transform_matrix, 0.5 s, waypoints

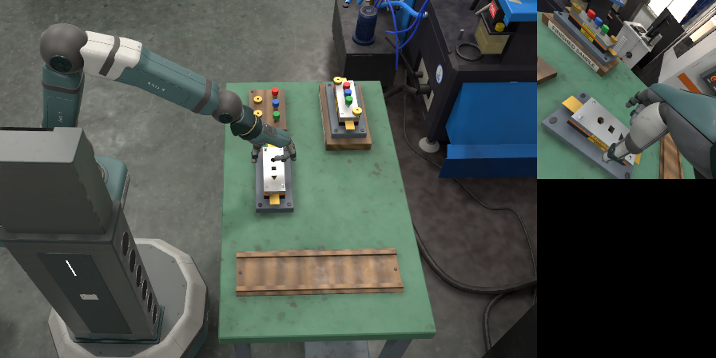R 95 -512 99, -1 0 -100, 5 -100 0, 65, tips 15 -4 125, 19 99 125, 5 54 104. Base. Camera -780 -506 1171, 60 1 -80, 2 -100 1
matrix: 0.999 0.052 -0.009 0.095 0.052 -0.999 0.001 -0.512 -0.009 -0.001 -1.000 0.099; gripper: 0.065; thumb: 0.015 -0.004 0.125; index: 0.019 0.099 0.125; middle: 0.005 0.054 0.104
base: 0.000 0.000 0.000

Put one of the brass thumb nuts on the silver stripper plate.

matrix: 0.999 0.053 -0.009 0.095 0.053 -0.999 0.001 -0.512 -0.008 -0.001 -1.000 0.099; gripper: 0.072; thumb: 0.015 -0.013 0.123; index: 0.016 0.106 0.124; middle: 0.006 0.044 0.074
